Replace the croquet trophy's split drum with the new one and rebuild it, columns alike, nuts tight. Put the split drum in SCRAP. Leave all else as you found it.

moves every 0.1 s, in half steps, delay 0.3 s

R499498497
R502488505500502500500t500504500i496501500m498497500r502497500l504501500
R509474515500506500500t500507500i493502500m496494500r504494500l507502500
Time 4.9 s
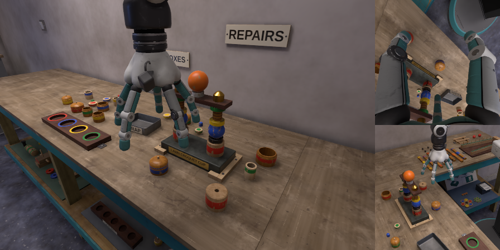C527 R482544351500600500436500577158t500410647i585472647m553573647r447573647l415472647e422410309

R518448534500516500500t500510500i491503500m494492500r506492500l509503500
R527420553500528500500t500510500i490503500m494492500r506492500l510503500
R530410561500534500500t500509500i490503500m494492500r506492500l510503500
R529416558502534501500t500506500i490504500m494491500r506491500l510504500
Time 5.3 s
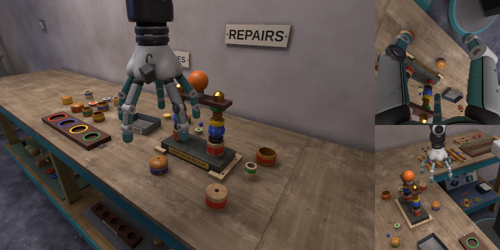C527 R483540354500600500439500579153t500416647i580474647m550568647r450568647l420474647e422410309

R523432547502528501500t500505500i490504500m494491500r506491500l510504500
R519448537500518500500t500505500i490504500m494491500r506491500l510504500
R513466525500510500500t500507500i490503500m493491500r507491500l510503500
R508482517503506499500t500507500i489503500m493491500r507491500l511503500
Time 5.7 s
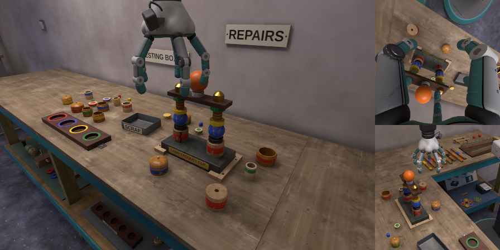C527 R490522367500600500460500592128t500426647i568478647m542558647r458558647l432478647e420409311

R505492509t500508500i489503500m493491500r507491500l511503500
R504498502500502500500t500508500i489503500m493491500r507491500l511503500
R501500498t500509500i495502500m497496500r503496500l505502500
Rt500509500i495502500m497496500r503496500l505502500
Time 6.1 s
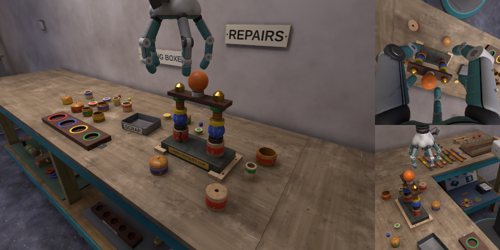C527 R493516373500600500467500595106t500434647i556482647m534547647r466547647l444482647e421410313

R499498497t500509500i496502500m498496500r502496500l504502500
Rt500505500
Rt500505500
Rt500503499i495501499m497497499r503497499l505501499
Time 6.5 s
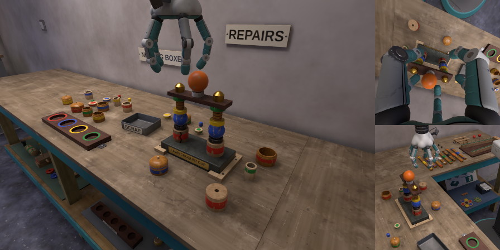C527 R493516373500600500468500595088t500445647i548485647m530541647r470541647l452485647e422411313

Rt500509498i488504497m492490497r508490497l512504497
R501496494t500501500i499500500m499500500r501500500l501500500
Rt500500501i504499500m502503500r498503500l496499500
Rt500498501m504505501r496505501
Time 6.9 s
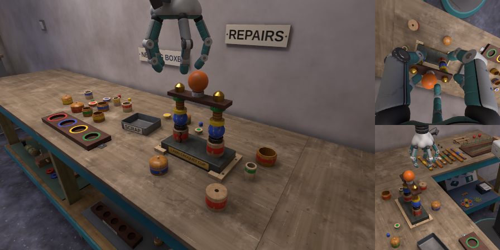C527 R493516373500600500468500595078t500451647i543486647m527537647r473537647l457486647e422411313

hold
hold
B501500500
B508502500
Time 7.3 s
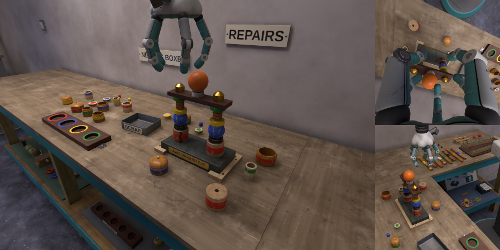C527 R493516373500600500468500595077t500453647i544486646m527537646r473537646l456486646e422411313

B519504500
B530507500
B536508499
B537508499
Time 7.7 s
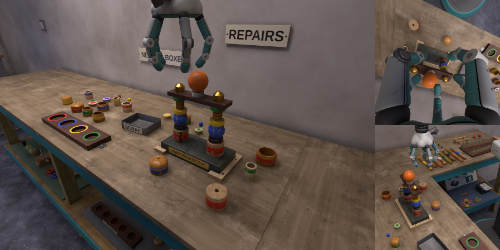C527 R494515374500600500468500595077t500453647i545486646m527537646r473537646l455486646e422411314

B532507500
R496496494 B523505500
B511502500
hold
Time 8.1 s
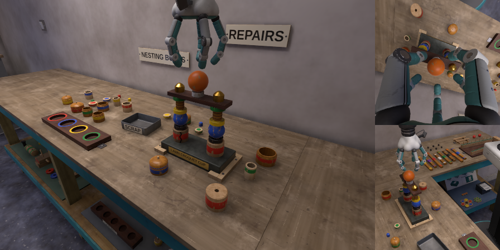C527 R504516387500600500468500595077t500453647i545486646m527537646r473537646l455486646e432411325

hold
hold
hold
hold
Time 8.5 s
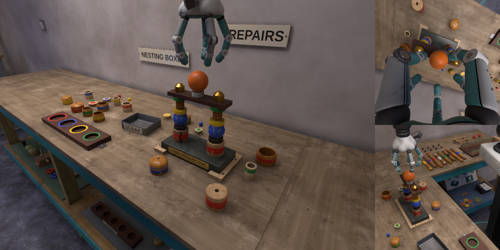C527 R506515390500600500468500595077t500453647i545486646m527537646r473537646l455486646e435410330

hold
hold
R497514497t500502499m499500500r501499500
R497534497t500505499i496501500m497497500r503497500l504501500
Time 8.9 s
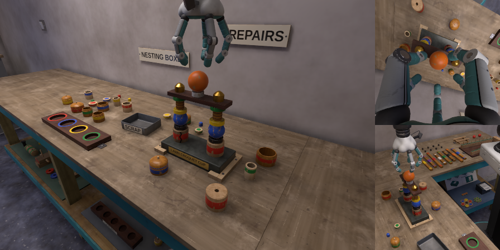C527 R507516390500600500468500595077t500453647i545486646m527537646r473537646l455486646e435411330

R496548498t500505500m497496500r503496500
R498550499t500504500r503496500
R499546497t500504500i496501500m498496500r503496500l504501500
R497534497t500504500i496501500m498496500r503496500l504501500
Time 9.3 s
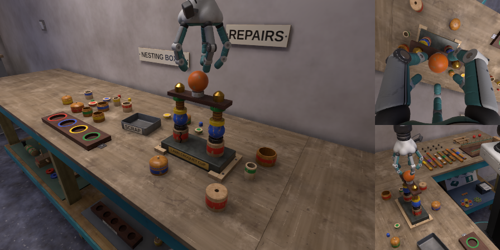C527 R506521390500600500468500595073t500456646i544486646m526536646r474536646l456486646e436411331

R497518497t500504500i496501500m497496500r503496500l504501500
Rt500504500i496501500m497496500r503496500l504501500
Rt500504500i496501500m497497500r503496500l504501500
Rt500504500i496501500m497496500r502496500l504501500
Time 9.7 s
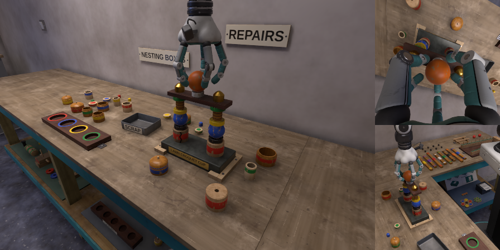C527 R506530390500600500468500595062t500461646i539487646m523532646r477531646l461487646e439414334

Rt500504500i496501500r503496500l504501500
Rt500504500i496501500m497496500r503496500l504501500
Rt500499500m500501500r500501500l504501500
Ri496501501m500501500r500501500l504501501
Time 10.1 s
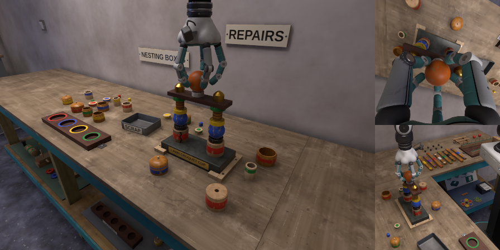C527 R506530390500600500468500595052t500465646i535489646m520528646r480527646l465489646e439414334

Ri501500501l504502501
Rt500504499i497501499m497495498r503495498l503501499
Rt500509498i491503496m493490496r507490496l508503496
Rt500512496i485505493m490485493r510486493l513505493
Rt500511496l514505494
Rm490487494l513504494
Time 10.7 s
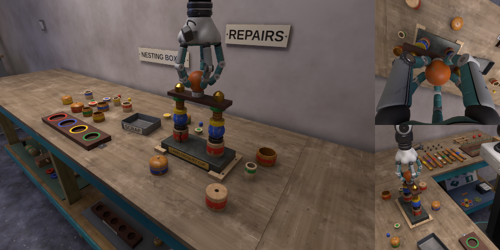C527 R506530390500600500468500595052t500465646i533489647m520528647r481527647l469490647e439414334

hold
hold
R502476496
R502452496500502500500
R504434500500512500500
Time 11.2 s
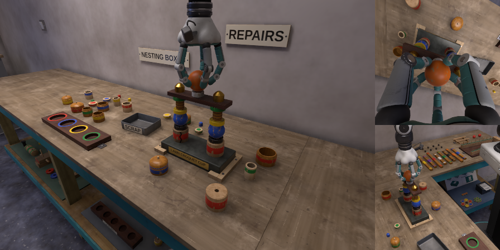C527 R506530390500600500468500595048t500467646i531490646m519526646r482525646l470490646e439414334

R513436506500524500500
R532468518500534500500
R548512529500542500500
R563560540500562500500
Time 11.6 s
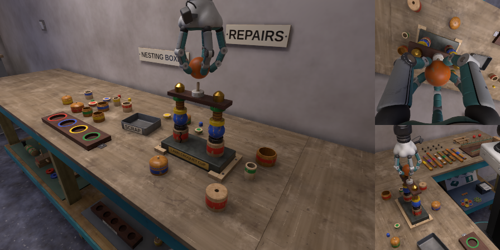C527 R507520390500600500474500597048t500467646i531490646m519526646r482525646l470490646e437412332

R569590543500584500500
R562602538500598500500
R552602531503602499500
R543608527503604497500
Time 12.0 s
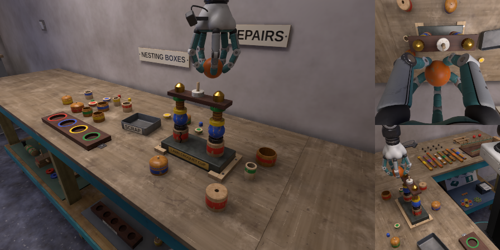C527 R518526398500600499514501599048t500467646i531490646m519526646r482525646l470490646e445419338

R536614522501602498500
R530624517501596498500
R522630514501586498500
R510620507501566498500
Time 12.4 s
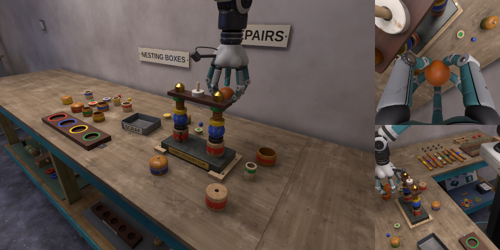C527 R529550405500600500579501561048t500467646i531490646m519526646r482525646l470490646e458436348

R504600502501546498500t500511496i487505495m490488494l512503495
R501566498503524499500
R499536497
R499514497
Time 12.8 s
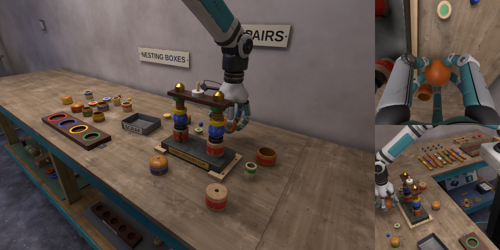C527 R534576408500600499600500509048t500467646i531490646m519526646r482525646l470490646e466456354

hold
hold
hold
Rt500506498i494502498m495494497r505494497l506502498
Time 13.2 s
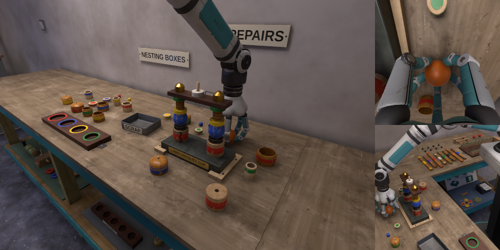C527 R534584408500600500600500502048t500467646i531490646m519526646r482525646l470490646e468463356

Rt500501500i499500500m500499500r500499500l501500500
Rt500499500i501500500m500501500r500501500l499500500
hold
Rt500499500i501500500m500501500r500501500l499500500
Rt500499500m501501500r499501500
Rt500495500i505498500m503504500r497504500l495498500
R499494497t500494500i506498500m504505500r495506500l493498500
R499480497r496505500l494498500
R499458497500502500500m502502500
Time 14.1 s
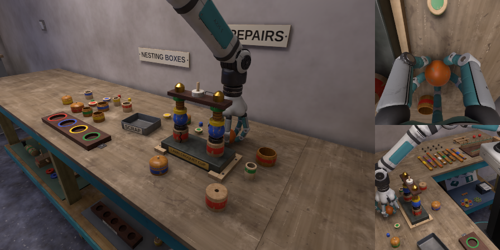C527 R534584408500600500600500502053t500465647i533489646m520528647r480527646l468490646e468462356

R499424497500512500500
R499396497500528500500r500501500
R497380497500552500500
R491378496500572500500
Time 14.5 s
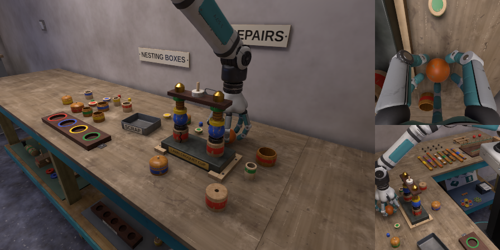C527 R534580408500600500600500502065t500459647i538487646m524533647r476532646l462488647e468459355

R486384496500584500500
R479396493499590502500
R471410492499590502500
R463420491500590500500
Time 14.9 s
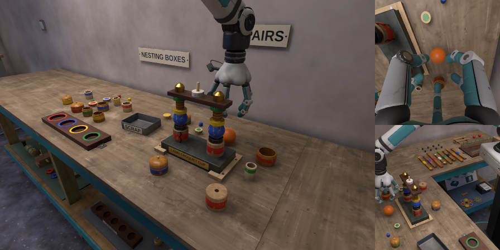C527 R533556408501600500594500466065t500459647i539487646m524533647r476533647l461488647e462445351

R451428488500592500500
R437436484499592502500
R421450481499590502500
R408466480500588500500
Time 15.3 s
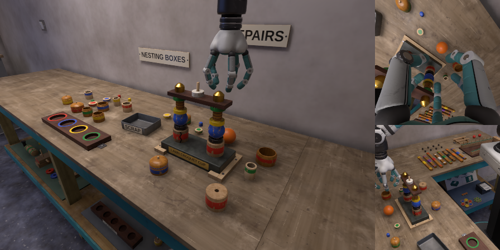C527 R527535407501600500552500415065t500459647i539487646m524533647r476533647l461488647e455432346

R407484479500576500500
R415498481500562500500
R433508484499544502500
R451512488501530503500
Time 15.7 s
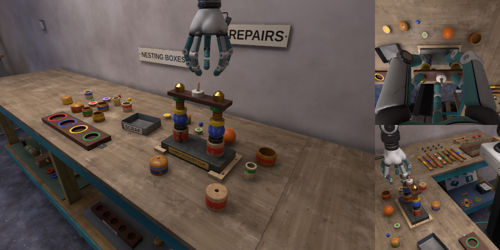C527 R510525403501600500487500401065t500459647i539487646m524533647r476533647l461488647e442419340

R472512490501520503500
R485510494500512500500
R493506495
R497502497
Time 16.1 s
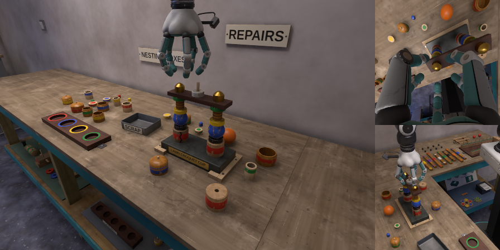C527 R495526400500600500453500412065t500459647i539487646m524533647r476533647l461488647e434412336

hold
hold
hold
R499502497t500504500i497501500m498497500r502497500l503501500
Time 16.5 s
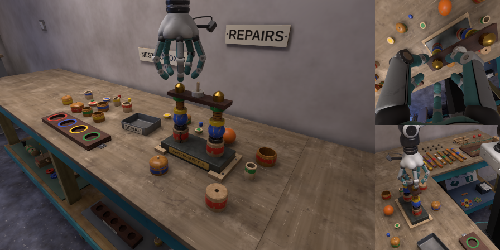C527 R493528400500600500448500415065t500459647i539487646m524533647r476533647l461488647e433412336

R499506497t500505500i496502500m497496500r503496500l505501500
R500512496t500505500i496502500m497496500
R500518496t500505500i496502500m497496500r503496500l505501500
R500522496t500505500i496501500m497496500r503496500l505502500
R499522497t500505500i496501500m497496500r503496500
R499520497t500505500i496501500m497496500r503496500l505502500
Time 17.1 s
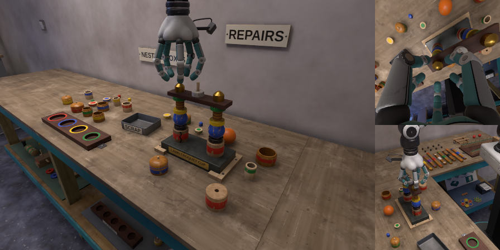C527 R493530400500600500448500414057t500464647i535489646m521530647r479530647l465488647e434413337

R499518497t500505500i496501500m497496500r503496500l505502500
R500514496t500505500i496501500m497496500r503496500l505502500
R500508496t500505500i496501500m497496500r503496500l505502500
Rt500505500i496501500m497496500r503496500l505502500
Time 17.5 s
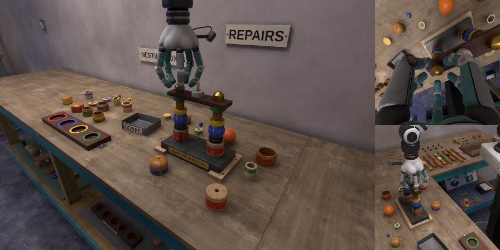C527 R493535400500600500448500414046t500470647i531490646m518525647r482526647l470490647e435414338

Rt500505500i496502500m497496500r503496500l505501500
R499498497t500505500i495502500m497496500r503496500l505501500
R499498497500494500500t500505500i495502500m497496500r503496500l505502500
R499498497500458500500t500505500i495501500m497495500r503496500l505502500
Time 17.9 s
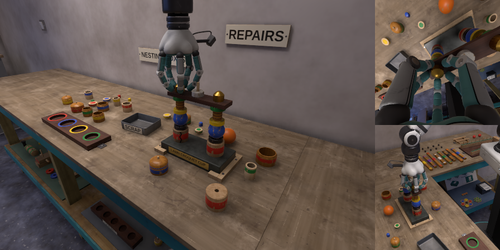C527 R493537400500600500448500414034t500476647i527491647m515521647r485521647l476492647e436415339

R499498497500416500500t500500499i495501500m497495500r503495500l505502500
R500498496500398500500t500499499i495501500m500499499r501500499l501500499
R500500496500394500500i495502500
R501500498500394500500t500508497i493502496m495491495r506493495l509504495
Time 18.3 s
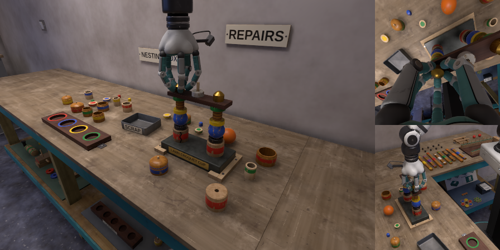C527 R493537400500600500460500408025t500480647i521493647m512517647r487517647l481494647e436415339

R499498497500394500500t500514494i486505491m490484491r511486491l517508491
R500498496500394500500t500518491i479507486m485478486r516479486l524510485
R500498496500394500500i479507486m485479485r515480486
R501496498500394500500r513480486l523508486
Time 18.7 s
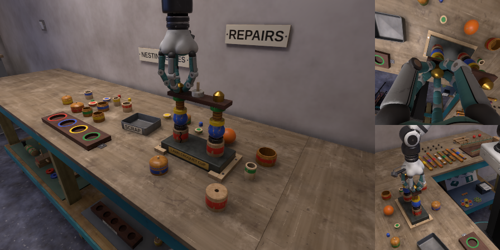C527 R493537400500600500536500407025t500480646i519494648m512517647r487517647l481493647e436415339

R501496498500394500500
R501496498500392500500r512480487
R501496498500392500500
R501496498500394500500
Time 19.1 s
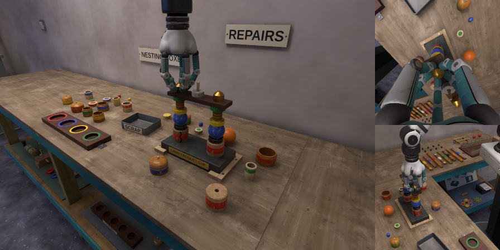C527 R493537400500600500592499460021t500482646i518494646m512515647r490515646l483494646e436415339

R501498498500394500500m484481486
R501498498500394500500
R499496497499394502500
R499496497499394502500
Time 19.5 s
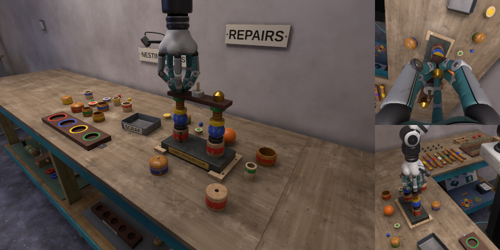C527 R493537400501600500592500539021t500482646i518494646m511515647r489515647l483494647e436415339

R499498497502394501500
R499498497502394501500
R499496497500394500500
R499498497500394500500
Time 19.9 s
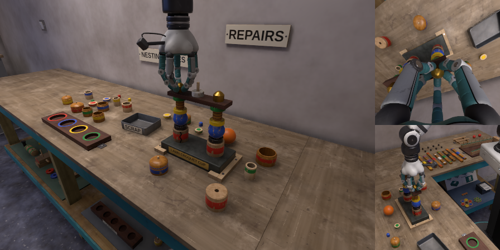C527 R493537400500600499537501593021t500481646i518494646m511515647r489515647l483494647e436415339

R499498497500394500500
R499496497500394500500
R499496497500394500500
R499498497500394500500
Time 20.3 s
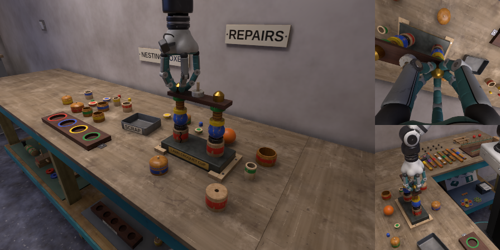C527 R493537400500600500459500591021t500481646i518494646m511515647r489515647l483494647e436415339

R499498497500394500500
R499496497500394500500
R499496497500394500500
R499496497501394498500
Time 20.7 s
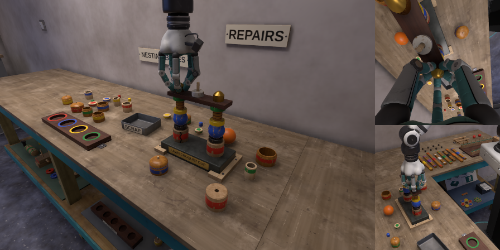C527 R493537400500600500406500535021t500481646i518494646m511515647r489515647l483494647e436415339

R499498497501420498500
R499498497500464500500
hold
Rt500515492i481507488m485484487r510482488l520508487
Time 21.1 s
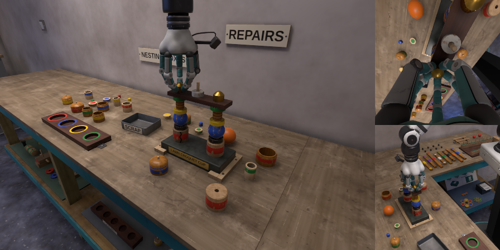C527 R493537400500600500409500457021t500481646i518494646m511515647r489515647l483494647e436415339

Rt500513493i484506490m487486489r509484490l517507489
Rt500506497i492503496m493493496r504492496l509504496
Rt500500499i499500500m500499500r501500500l501500500
R499498497500502500500t500499500i501500500m501500500r500501500l500499500
Rm500500499l500500499
R500498496500530500500t500500499i500500499m500501499r499500499l499500499
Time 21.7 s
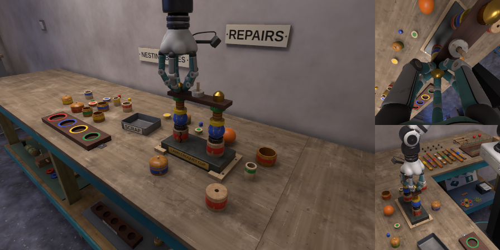C527 R493537400500600500417500444023t500481647i519493646m511516647r489515647l482494647e436415339

R500498496500572500500t500499499i501500499r499501499
R500498496500598500500t500495500i505499500m503505500r496504500l494498500
R501498498500604500500t500494500i505499500m503504500r497504500l494498500
R501498498501606498500t500496500
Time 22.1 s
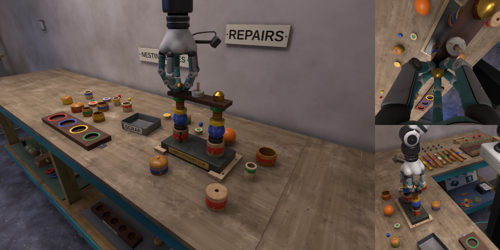C527 R493537400500600500409500459026t500479646i520493647m513517647r488517647l481493647e436415339

R499498497501606498500t500499500i501500500l498500500
R499498497500606500500
R500498496502606501500l501501500
R502498496502606501500
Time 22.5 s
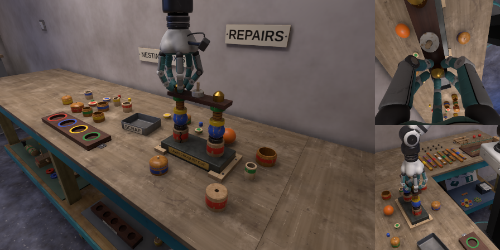C527 R493537400500600500406500535035t500474646i525492646m515521647r485520646l475491647e436415339

R499498497500604500500
R499498497500604500500
R499498497500606500500
R500498496500606500500
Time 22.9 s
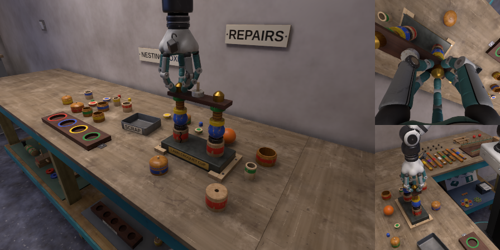C527 R493536400500600500459500591036t500474646i524492646m515521647r485521647l476492647e436415339

R499498497500606500500
R499498497502606501500
R501498498502606501500
R502498496500606500500
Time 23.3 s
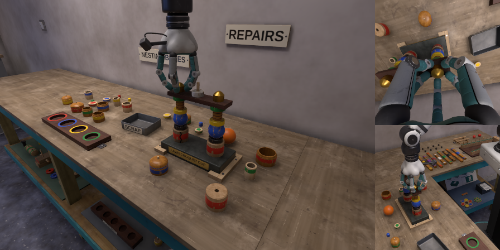C527 R493537400500600500536500593036t500474646i524492646m515521647r485521647l476492647e436415339

R500498496500606500500
R499498497500606500500
R499498497500606500500
R499498497502604501500
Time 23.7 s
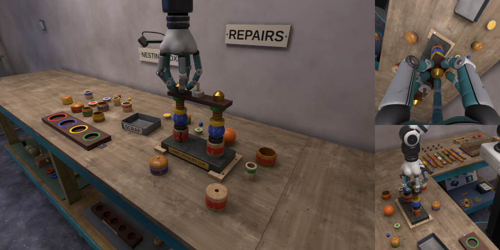C527 R493537400500600500592500539036t500474646i524492646m515521647r485521647l476492647e436415339

R500498496502604501500
R500498496500606500500
R501498498500606500500
R501498498500606500500
